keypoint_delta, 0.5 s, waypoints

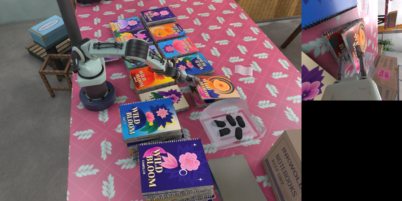R 197 770 770, 81 57 16, 56 -82 11, 22. Camera 847, -1 76 65, 100 2 0

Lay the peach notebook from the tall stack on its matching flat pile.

R498517499492509499504496501
